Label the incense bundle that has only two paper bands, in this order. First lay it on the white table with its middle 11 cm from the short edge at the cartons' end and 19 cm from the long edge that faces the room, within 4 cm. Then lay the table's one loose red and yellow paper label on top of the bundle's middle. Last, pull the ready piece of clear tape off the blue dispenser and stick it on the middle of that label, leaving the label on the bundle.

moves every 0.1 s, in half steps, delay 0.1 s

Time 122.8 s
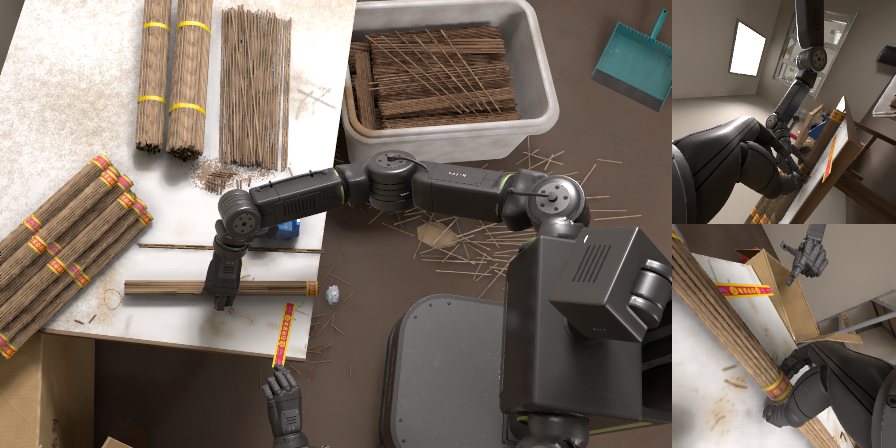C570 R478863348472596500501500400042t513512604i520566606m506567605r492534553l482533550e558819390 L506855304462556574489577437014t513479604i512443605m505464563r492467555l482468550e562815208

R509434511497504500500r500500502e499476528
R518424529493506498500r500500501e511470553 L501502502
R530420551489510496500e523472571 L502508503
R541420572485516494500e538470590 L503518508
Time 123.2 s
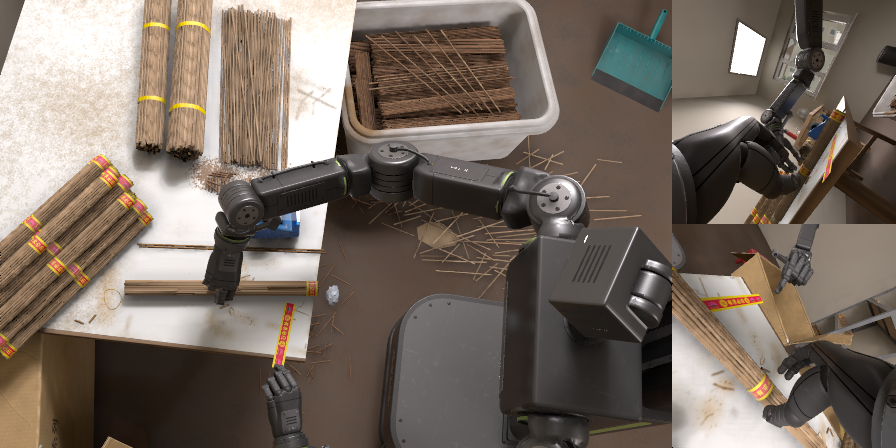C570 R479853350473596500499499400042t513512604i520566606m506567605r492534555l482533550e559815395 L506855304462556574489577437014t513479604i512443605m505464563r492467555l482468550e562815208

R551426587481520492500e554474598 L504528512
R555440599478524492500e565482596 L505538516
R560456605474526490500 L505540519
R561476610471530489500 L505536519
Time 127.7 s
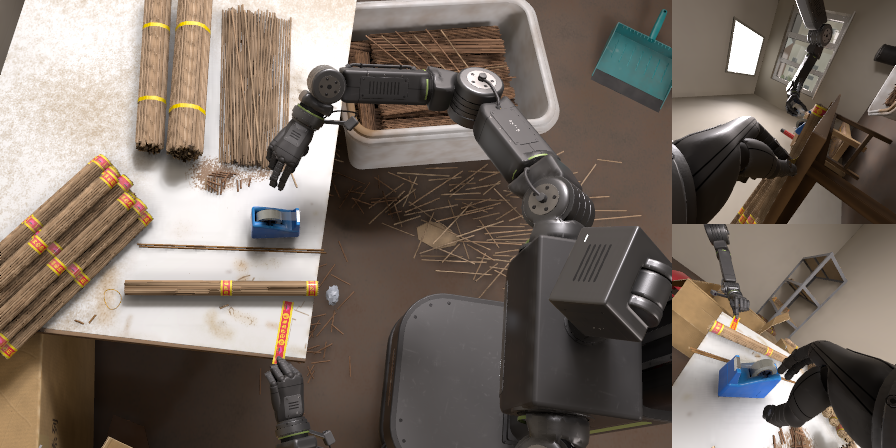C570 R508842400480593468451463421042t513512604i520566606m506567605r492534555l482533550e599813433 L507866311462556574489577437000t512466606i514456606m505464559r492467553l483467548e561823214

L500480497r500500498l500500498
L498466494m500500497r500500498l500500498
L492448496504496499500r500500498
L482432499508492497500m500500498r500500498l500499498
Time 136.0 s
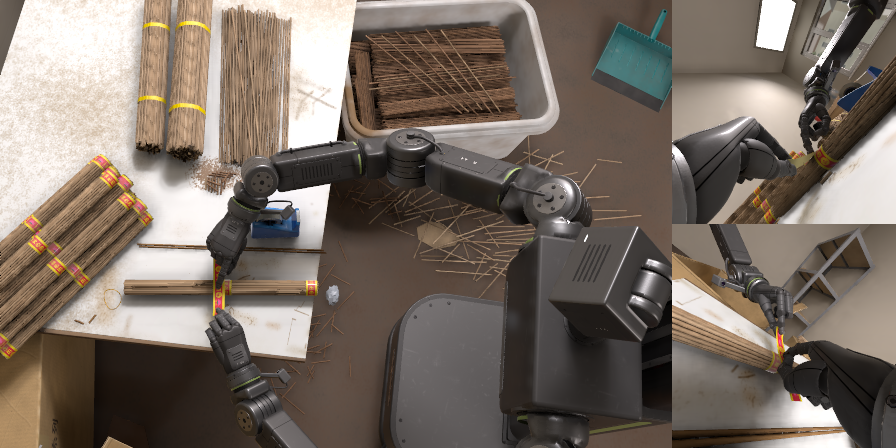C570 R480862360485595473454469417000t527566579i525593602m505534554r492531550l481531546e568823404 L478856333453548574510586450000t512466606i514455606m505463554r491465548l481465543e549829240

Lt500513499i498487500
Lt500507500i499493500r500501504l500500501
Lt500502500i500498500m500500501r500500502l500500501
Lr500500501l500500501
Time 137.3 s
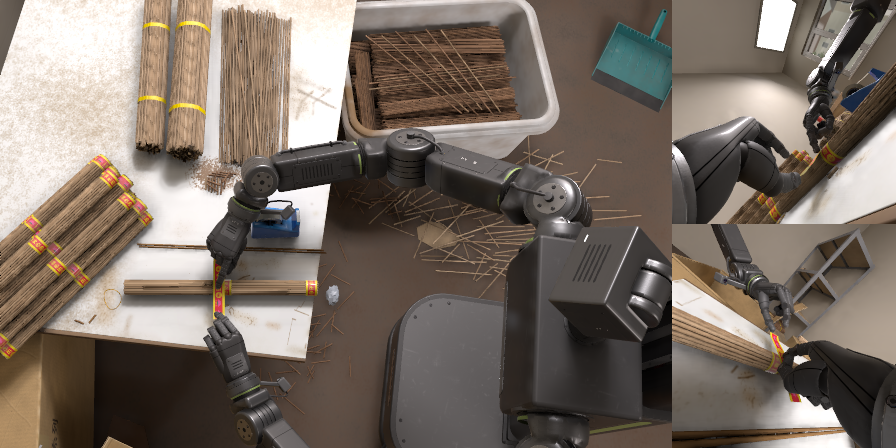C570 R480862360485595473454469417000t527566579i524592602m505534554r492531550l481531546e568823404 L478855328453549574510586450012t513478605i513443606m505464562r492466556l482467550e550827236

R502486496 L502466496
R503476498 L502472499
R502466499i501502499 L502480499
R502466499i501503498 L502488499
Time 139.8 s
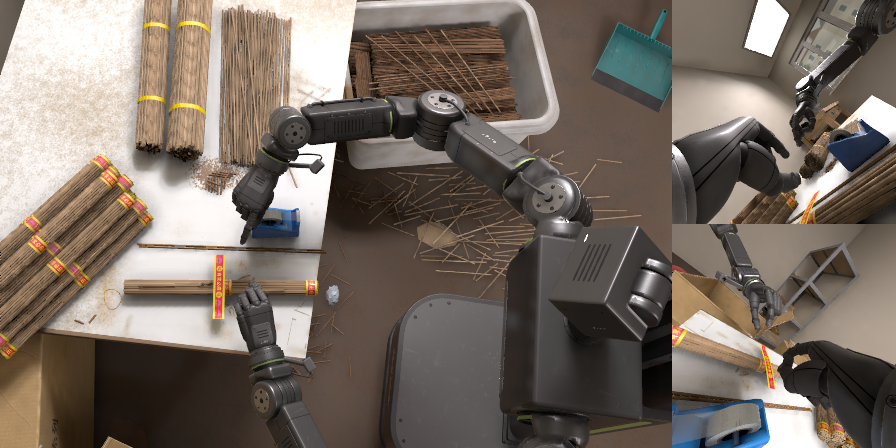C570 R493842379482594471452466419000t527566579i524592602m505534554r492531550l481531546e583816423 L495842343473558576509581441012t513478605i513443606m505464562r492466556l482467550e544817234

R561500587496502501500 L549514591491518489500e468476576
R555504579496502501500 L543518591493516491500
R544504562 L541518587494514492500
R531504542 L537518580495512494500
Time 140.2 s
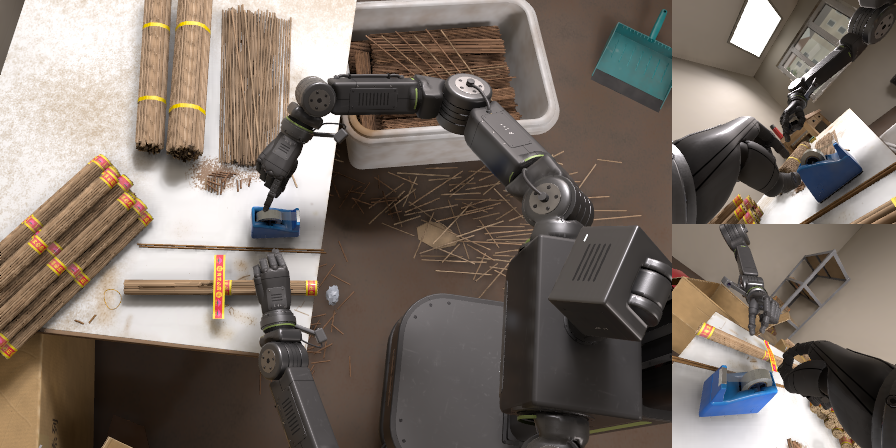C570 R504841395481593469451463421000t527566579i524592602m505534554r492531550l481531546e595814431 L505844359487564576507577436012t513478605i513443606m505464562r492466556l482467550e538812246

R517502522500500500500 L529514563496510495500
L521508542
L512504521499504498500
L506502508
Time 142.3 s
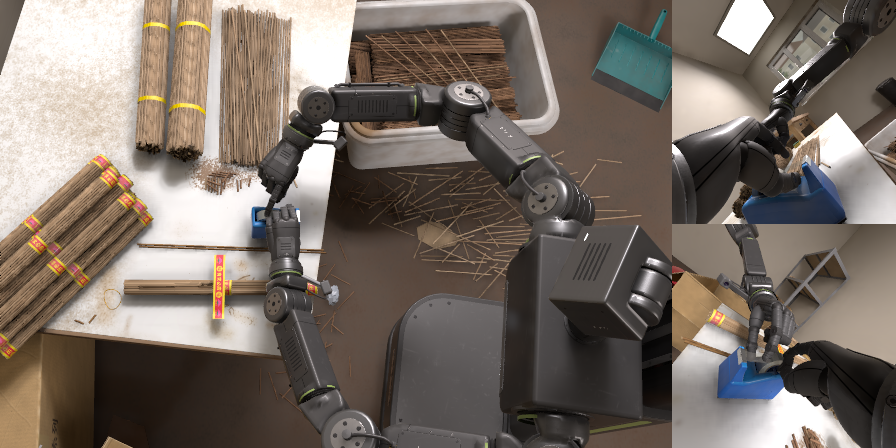C570 R503851394480593468451462421000t527566579i524593602m505534554r492531550l481531546e595819429 L510851383495567574505575434012t513478605i513443606m505464562r492466556l482467550e538813271

hold
hold
Ri500498501
hold
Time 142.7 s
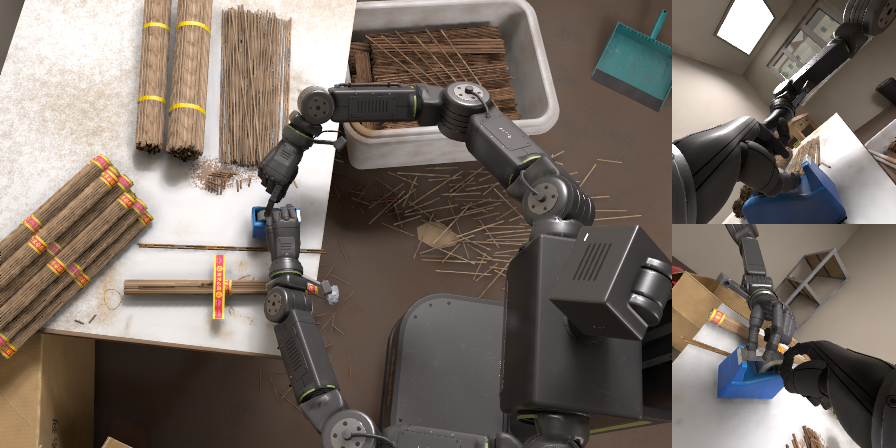C570 R503852394480593468451462421000t527566579i524594601m505534554r492531550l481531546e595819429 L510851383495567574505575434012t513478605i513443606m505464562r492466556l482467550e538813271

hold
Ri500497501
hold
hold
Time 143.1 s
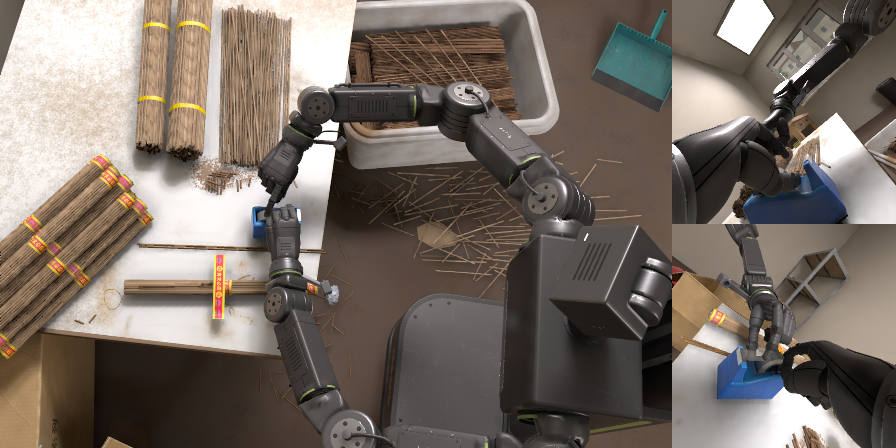C570 R503852394480593468451462421000t527566579i524593602m505534554r492531550l481531546e595819428 L510851383495567574505575434012t513478605i513443606m505464562r492466556l482467550e538813271

Ri500497501
hold
Ri500497501
hold
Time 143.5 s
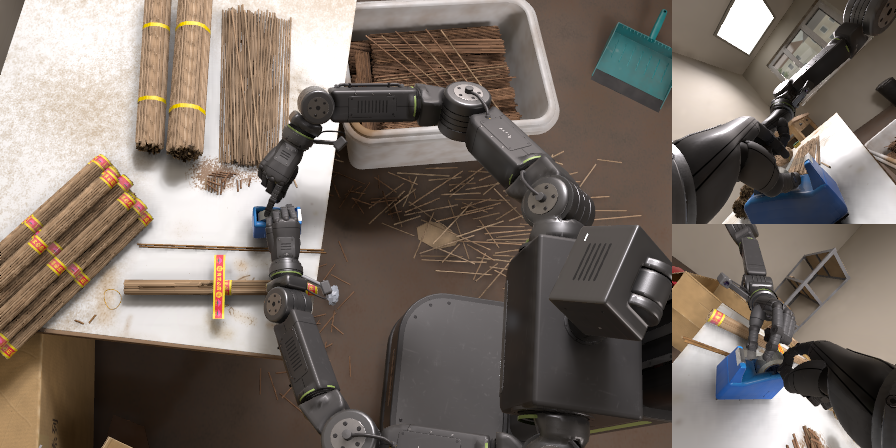C570 R503852394480593468451462421000t527566579i524593602m505534554r492531550l481531546e595819428 L510851382495567574505575434012t513478605i513443606m505464562r492466556l482467550e538813271

Ri500497501
hold
Ri500497501
hold
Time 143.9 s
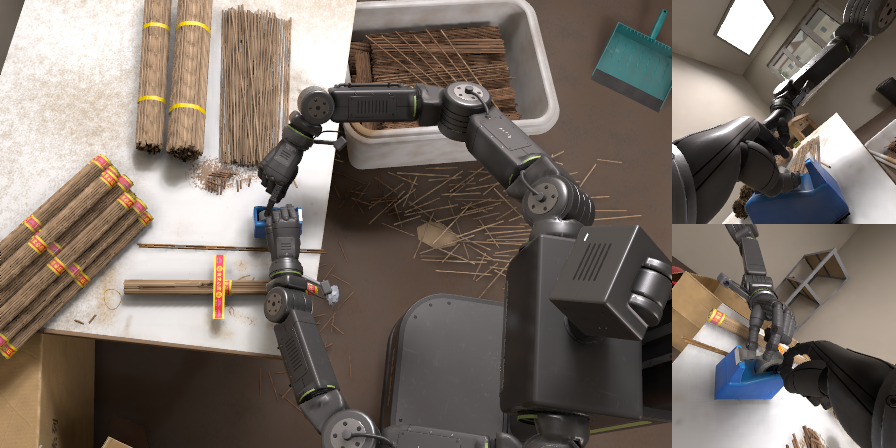C570 R503852394480593468451462421000t527566579i524592602m505534554r492531550l481531546e595819428 L510851382495567574505575434012t513478605i513443606m505464562r492466556l482467550e538813271

R502498499
hold
hold
hold
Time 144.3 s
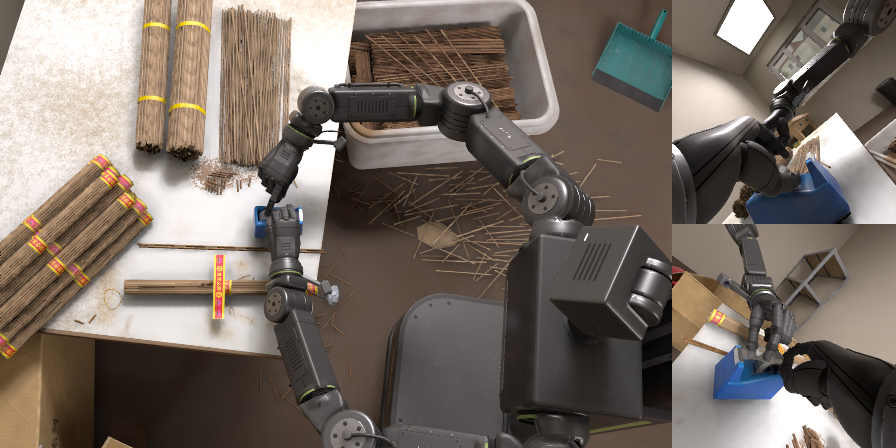C570 R503852394480593468451462421000t527566579i524592602m505534554r492531550l481531546e595819429 L510851383495567574505575434012t513478605i513443606m505464562r492466556l482467550e538813271

Lt500495500i500506500
hold
Lt500495500i500506500
Lt500495500i501507500
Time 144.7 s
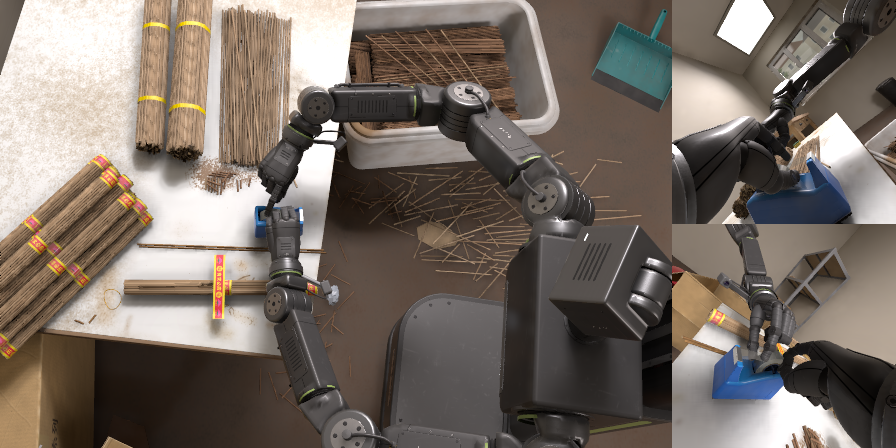C570 R503852394480593468451462421000t527566579i524592602m505534554r492531550l481531546e595819429 L510851383495567574505575434006t513474605i513448606m505464562r492466556l482467550e538813271

Lt500495500i501506500
Lt500495500i501507500
Lt500495500i501507499
Ri500499501 Lt500495500i501506499
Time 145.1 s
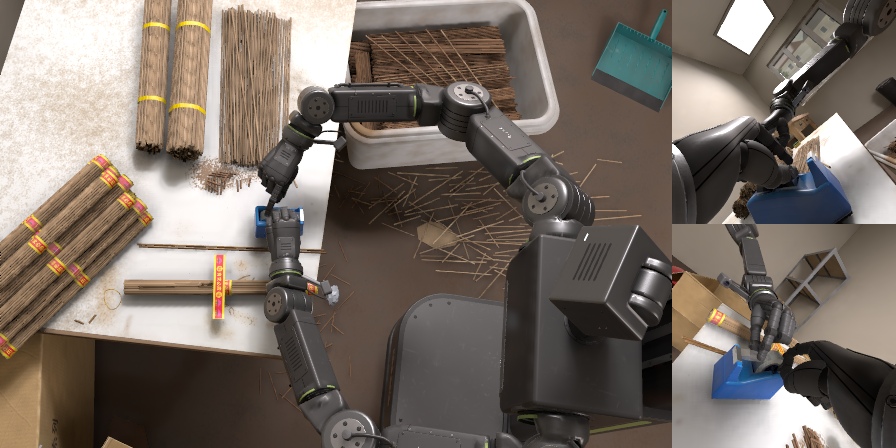C570 R503851394480593468451462421000t527566579i524591602m505534554r492531550l481531546e595819429 L510851382495567574505575434000t513469605i514455606m505464562r492466556l482467550e538813271

Lt499494499i500506498
Lt499493499i500505498
Ri501500500 Li500503499
Ri500498500 Lt500492497i501507497m500500499r500500499
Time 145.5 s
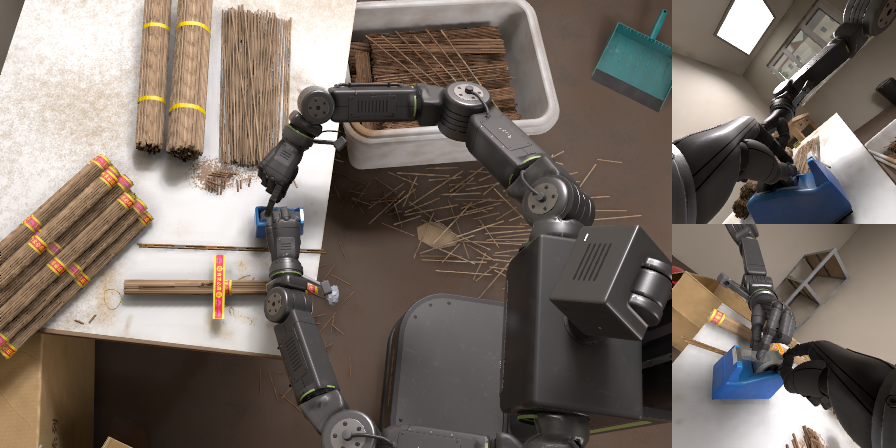C570 R503851394480593468451462421000t527566579i524592603m505534554r492531550l481531546e595819429 L510851382495567574505575434000t513467605i514456606m505464562r492466556l482467550e538813270

Lt501489496i502511496m500500497r500500497l500500498
Ri500499500
Lm500500497
L502494499m500500497r500500498l501500498
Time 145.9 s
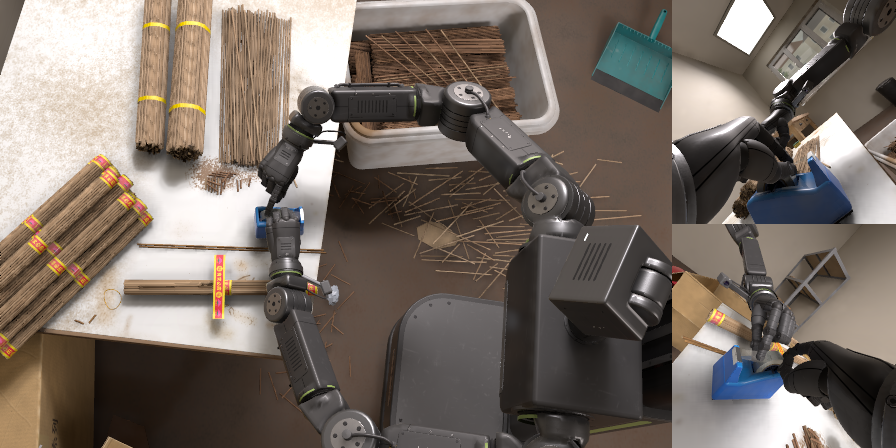C570 R503852394480593468451462421000t527566579i524592602m505534554r492531550l481531546e595819429 L510851383495567574505575434000t513466605i514456606m505464560r492466553l482467548e538813271

L502488499r500500498
L502480499m500500497r500500498l500500498
Ri501500500 L500474497r500500498l500500498
Ri501500500 L502468496m500500497r500500498
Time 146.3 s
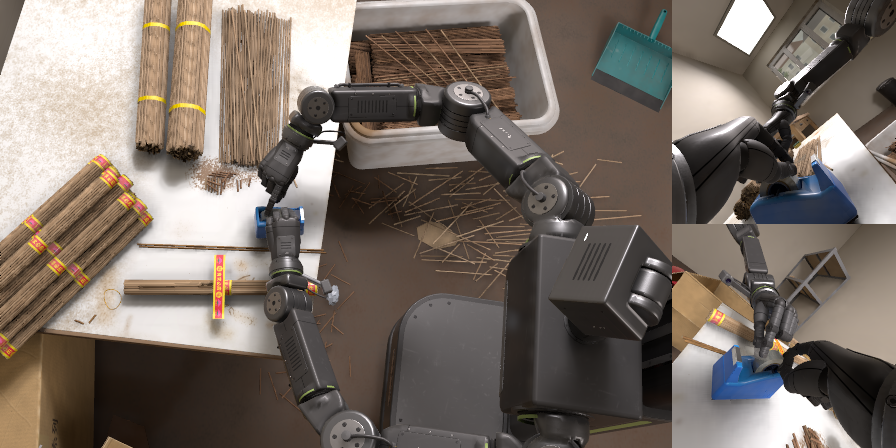C570 R503852394480593468451462421000t527566579i524592602m505534554r492531550l481531546e595819429 L510849383495567574505575434000t513466605i514456606m505463556r492466551l482467546e538812270

Ri500501500 L503464495i502511496r500500498l500499498
Ri499500500 L504462492i502512496m500499498r500499498
L504460489t501488496
L506458488500500500500m500499499l500499499
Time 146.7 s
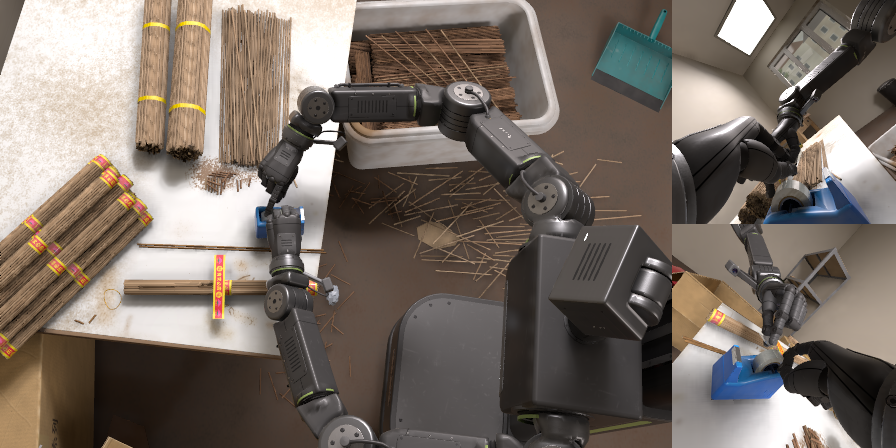C570 R503852394480593468451462421000t527566579i524593602m505534554r492531550l481531546e595819429 L510843382495567574505575434000t513467605i514456606m505463554r492466549l482466544e536809268

L503458488t501487495i502512495r500499499
L504460486t501486495
L504464489i501513495
L504472492r499499499
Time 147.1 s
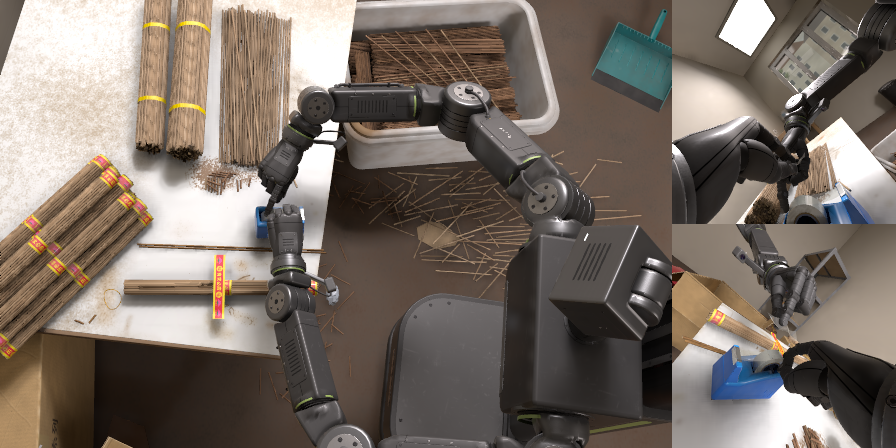C570 R503852394480593468451463421000t527566579i524592602m505534554r492531550l481531546e595819429 L511836380494567574505574433000t514466605i517456606m505462553r492465548l482465543e535805264

L503482495t500486495i500514494
hold
Lt502485494
Li503515494
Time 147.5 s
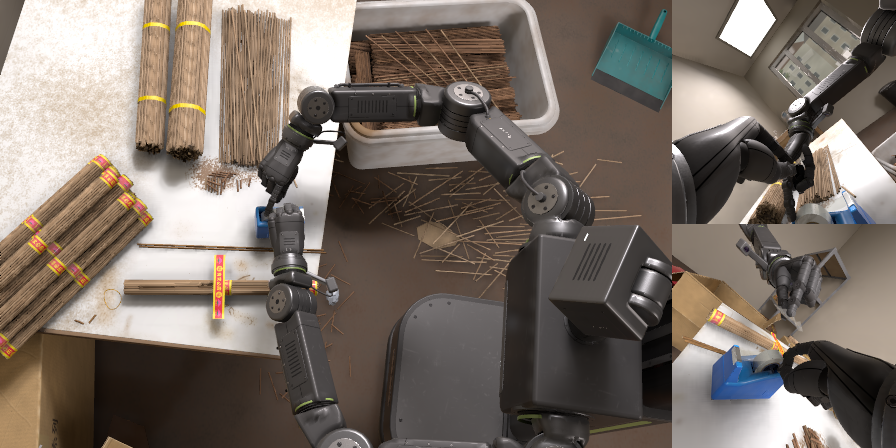C570 R503852394480593468451463421000t527566579i524592602m505534554r492531550l481531546e595819429 L511833379495567574505574433000t512466605i514456606m505462553r491464547l482465543e534803263

Lt502485494
Lt502484494i503516493
hold
R502496499 L498500494t502483494i503516493
R503488500 L490502485i503517493
R504478502 L475504469t502483493
R504462502 L458508449503500500500i503518492e495484481
R498456497 L440512433506498501500t502482493i503518492e496480475
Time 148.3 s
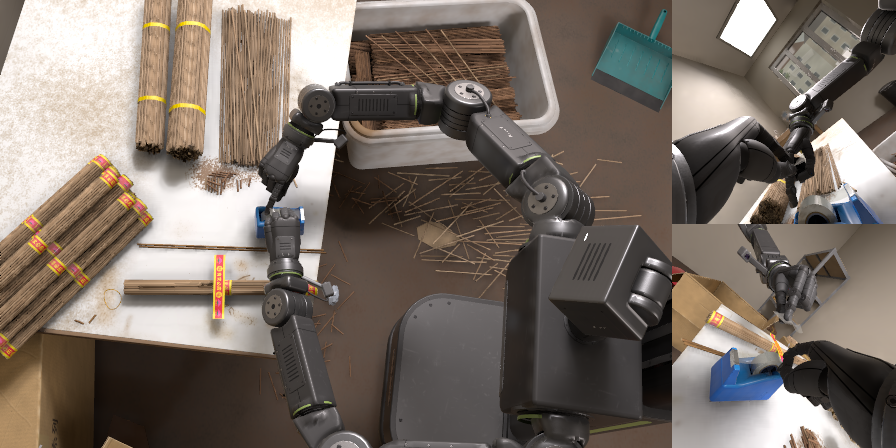C570 R504850395480593468451463421000t527566579i524592602m505534554r492531550l481531546e595818429 L508834376495567574505575434000t512466605i514457606m505462553r491464547l482465543e534802262

R485454484502500499500 L431516422506498501500e496482475
R467464465503498498500e458488485 L424518417506498501500i503519492
R448474444503496498500e437492471 L426518416506500501500t502481492
R437482430504496499500 L428522422
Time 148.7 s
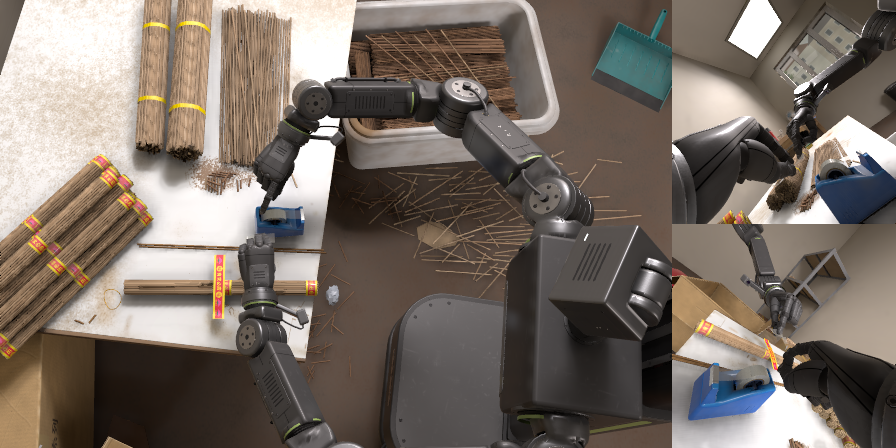C570 R500843391481593469451464421000t527566579i524592602m505534554r492531550l481531546e592816429 L496837363494564577505577436000t512466605i514457606m505462553r491464547l482465543e534799257

R435492424504496499500 L434532429503500500500t503480492i504519491
R439502423504498499500 L444544442503498500500i504520491
R448516424504498499500 L453552453503498500500t503479491e506532533
R453528425504498499500 L462550464
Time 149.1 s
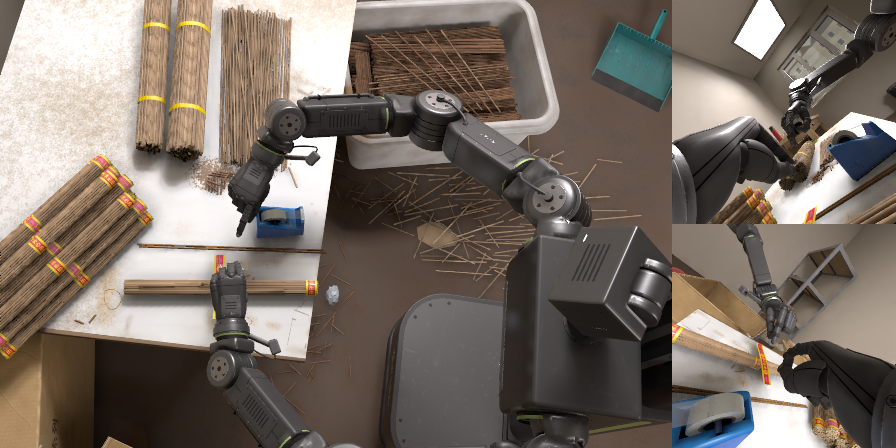C570 R489842379483594471453466419000t527566579i524592602m505534554r492531550l481531546e579816421 L485843352494562578505578438000t511466605i514456606m505462553r491464547l482465543e534801256

R459534428504498499500 L472538474
R466534438504498499500 L483524485
R477524452 L494510492
R485514468
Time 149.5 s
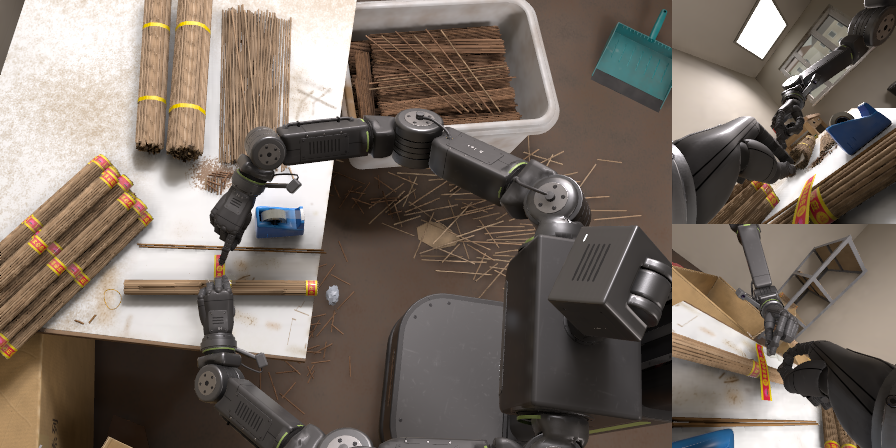C570 R482848367485595473454469417000t527566579i524592602m505534554r492531550l481531546e571817412 L479849347493562578505579438000t511466605i514457606m505462553r491464547l482465543e535806262

R495506484
hold
hold
hold
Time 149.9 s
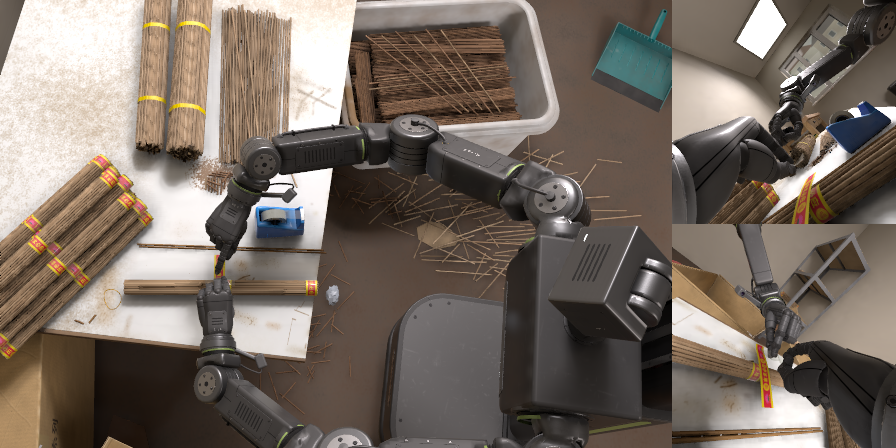C570 R480850364485595473454469417000t527566579i524592602m505534554r492531550l481531546e568818409 L479850347493562578505579438000t511466605i514456606m505462553r491464547l482465543e535806262

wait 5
R500502497 L504500499
R498508494 L504504499
R497516490 L504512499
R494524487 L503516500
R493528485 L503520500
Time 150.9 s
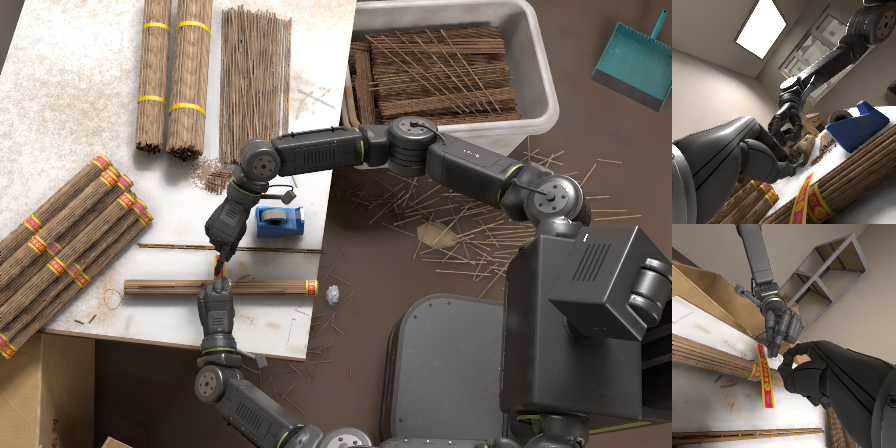C570 R480851363485595473454469417000t527566579i524592602m505534554r492531550l481531546e568818408 L480850347493562578505579438000t511466605i514456606m505462553r491464547l482465543e535807263

R493530485 L504520502
R496530488 L504516499
R498528491 L504512499
R501526494
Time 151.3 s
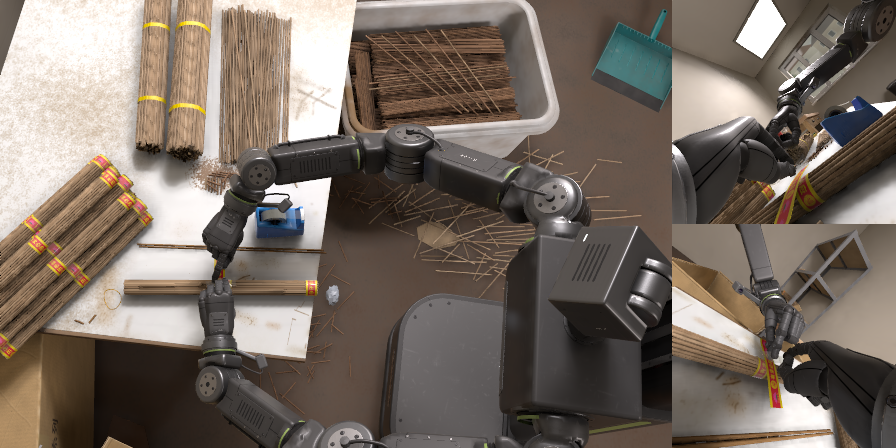C570 R478856361485595473454469417000t527566579i524592602m505534554r492531550l481531546e567820405 L480854348493562578505579438000t511466605i514456606m505462553r491464547l482465543e536810265

R500522497
R502518499
R502514499
R502510499
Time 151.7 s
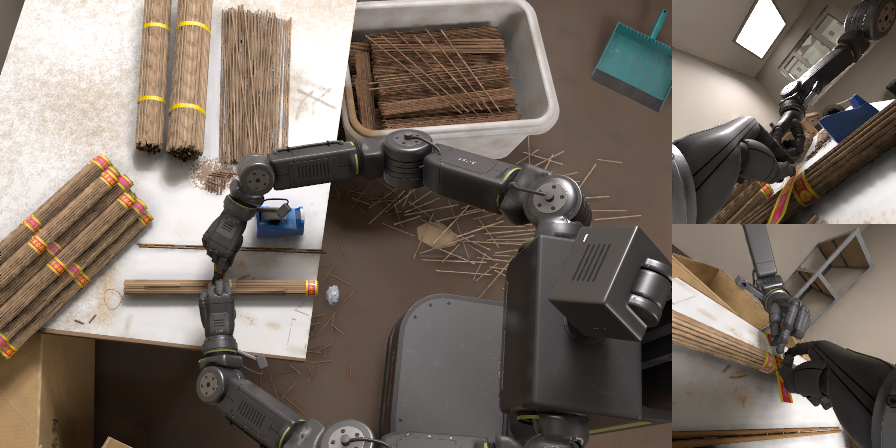C570 R478861361485595473454469417000t527566579i524592602m505534554r492531550l481531546e567822403 L480855348493562578505579438000t511466605i514456606m505462553r491464547l482465543e537810266

R502506499
R502504499
Ri500498501
hold
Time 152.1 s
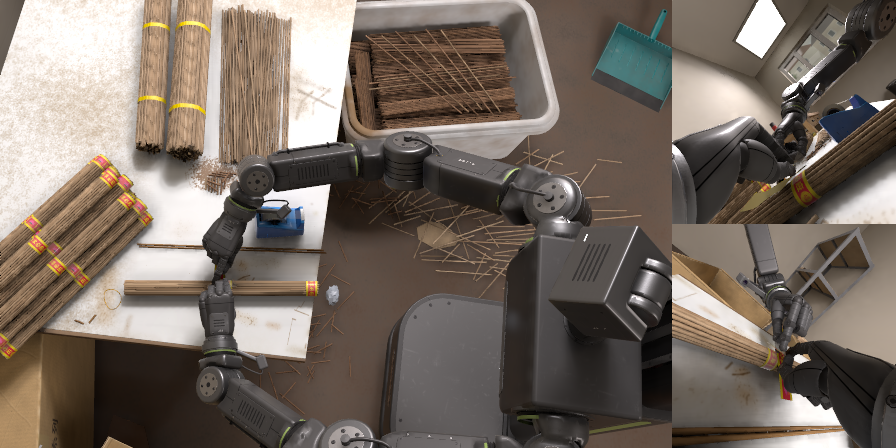C570 R478862360485595473454469417000t527566579i524594601m505534554r492531550l481531546e567822402 L480855348493562578505578438000t511466605i514457606m505462553r491464547l482465543e537810266

Ri500497501
hold
Ri499496502 Lt503480492i504520491
Lt503486494i503513494m500501502r500500501l500500501
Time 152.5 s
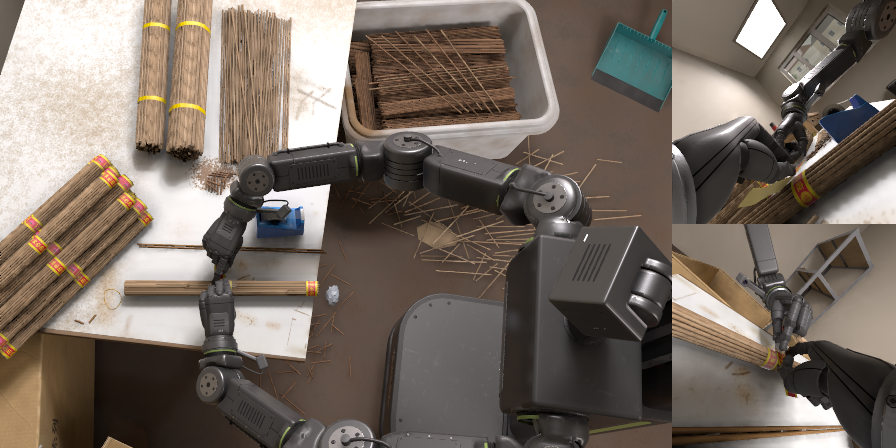C570 R478862361484595473454468417000t527566579i525594601m505534554r492531550l481531546e567822402 L480855348493562578505579438000t511466605i514457606m505462553r491464547l482465543e537811266

Ri499496502 Lt501499498i500501498m500500505r500501503l501502503
Ri499495502 Lt500507499i497491499m500501508r501502507l501502506
Lt500508500i495489500m500500507
Lt501509500i497490500
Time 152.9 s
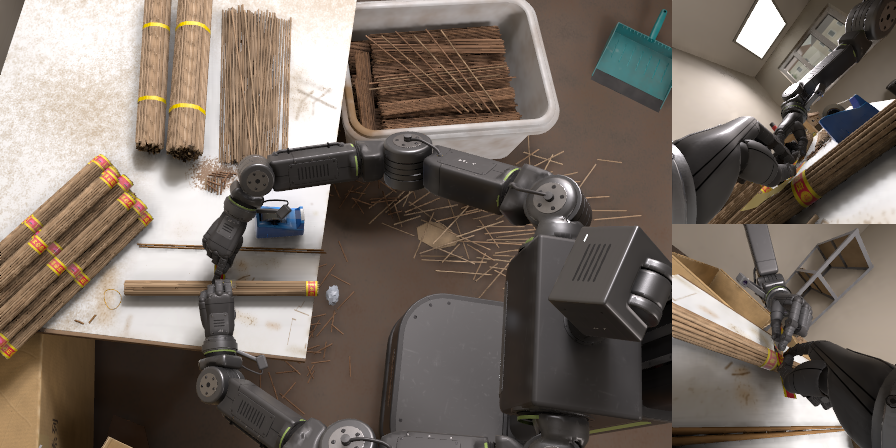C570 R478862361484595472454468417000t527566579i524593602m505534554r492531550l481531546e567822402 L480855348493562578505579438000t512468604i515455605m505463558r491465550l482467546e537811266

L502498499t500505500i499496500r500500502
Lt500503500i500499500l500500501
Ri500495501
L502498499t500503501
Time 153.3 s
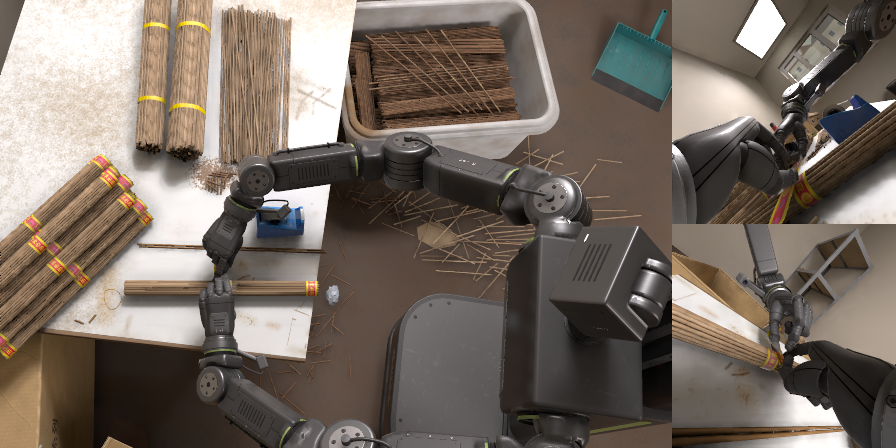C570 R478862360484595472454468417000t527566579i524593602m505534554r492531550l481531546e567822402 L480855348493562578505579438006t513473604i513447605m505463562r492466555l482467549e537810266

L502496499
L503494498
L503494498
L506494495t500503501
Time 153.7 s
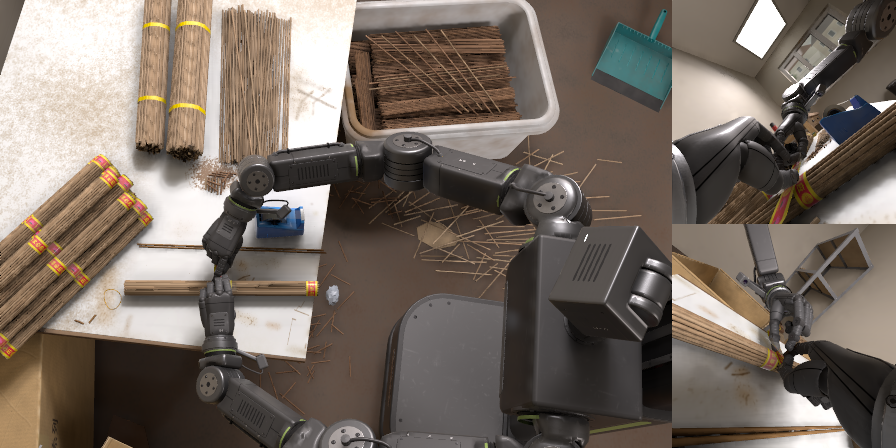C570 R478862360484595472454468417000t527566579i524592602m505534554r492531550l481531546e567822402 L480855348493562578505579438007t513474604i513447605m505463562r492466555l482467550e536810265

L509494493
L513492487
L516492485503500500500t500499500
R504502499502498499500 L518492484t500498499
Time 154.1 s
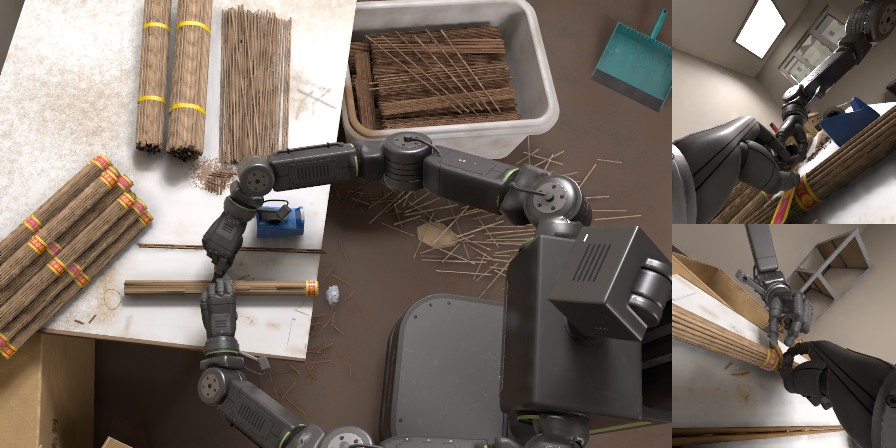C570 R478862360484595472454468417000t527566579i524592602m505534554r492531550l481531546e567822402 L481854347493562578505578438010t512477605i513447605m505463562r492466555l482467550e536809262

L520492484
Ri500496502 L523494487500500500500
L525494490t500499500
R502502499 L528496493
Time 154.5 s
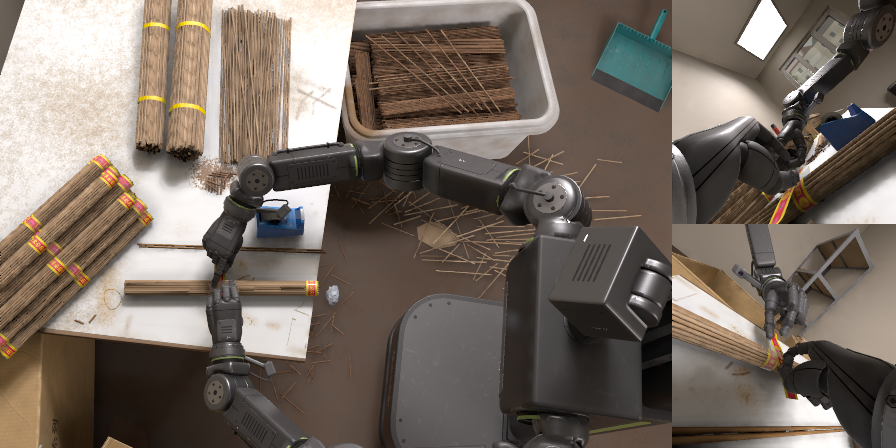C570 R478862361485595472454468417000t527566579i523592602m505534554r492531550l481531546e566822402 L484853344493561579506579439008t513475604i513447605m505463562r492466555l482467550e536807256

L528496496
Ri501495502 L523498497
L516498498
hold
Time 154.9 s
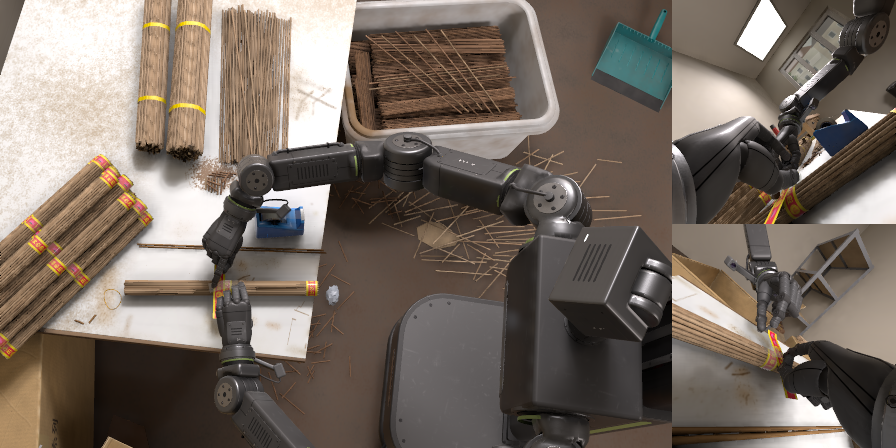C570 R478862361485595472454468417000t527566579i524592602m505534554r492531550l481531546e566822402 L488852343492561579506579439007t513474604i513447605m505463562r492466555l482467550e536806251

Ri501496501 L504500499
hold
hold
hold
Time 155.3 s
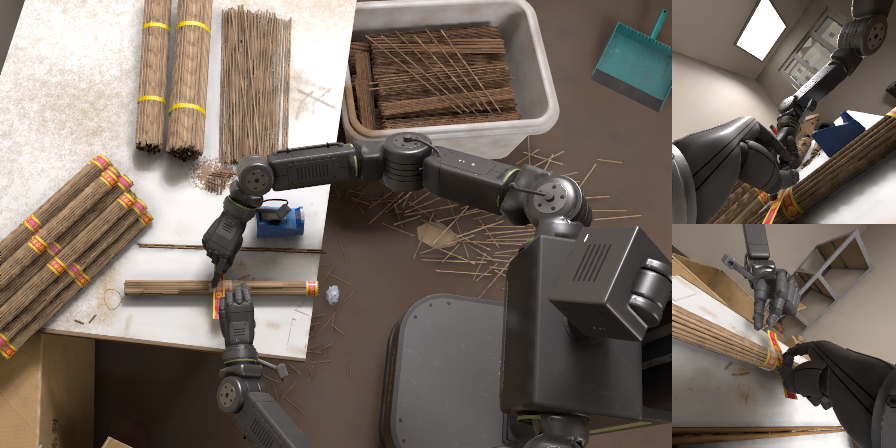C570 R478862360485595472454468417000t527566579i524592602m505534554r492531550l481531546e566822402 L489853343493561579506579439007t513474604i513447605m505463562r492466555l482467550e536806250

L504498502494500499500t500504500i500496500
L505496503489502499500t500510500i500491500
L509494508477502500500t500513500i500487500
L511494511469504499500
L514494514460504498500
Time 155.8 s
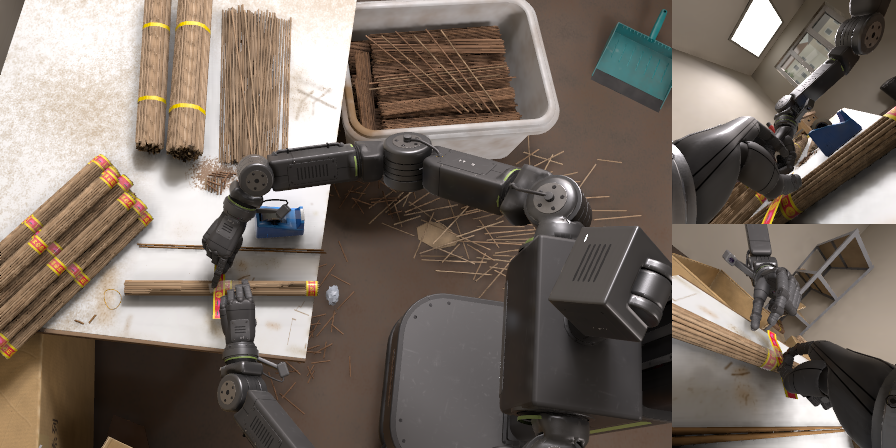C570 R478862360485595472454468417000t527566579i524592602m505534554r492531550l481531546e566822402 L490852344494566575505575434019t513482605i513439605m505463562r492466555l482467550e535803250

L514492514458504498500
L514492514455504497500
L514492514455504497500
L515494516455506497500
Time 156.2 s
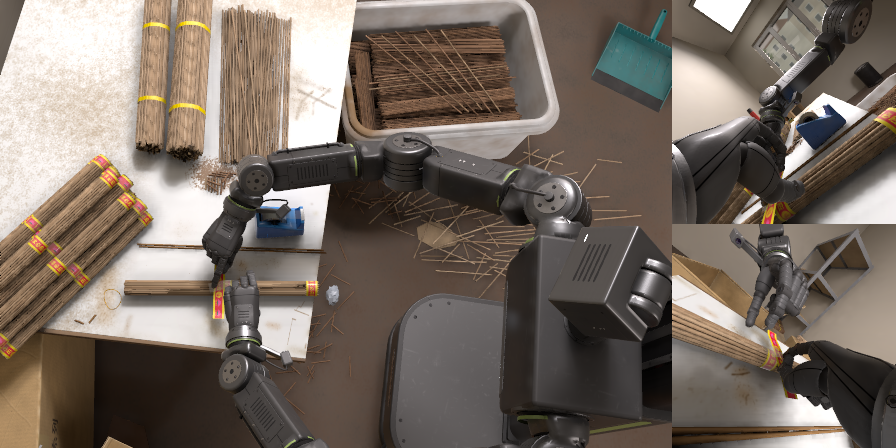C570 R478862361485595472454468417000t527566579i524592602m505534554r492531550l481531546e566822402 L492852346496582557505557418027t513488604i513433605m505463562r492466555l482467550e533791253

L514494514455506497500
L510500513460504498500
L507508509467502500500
L508520507480502500500
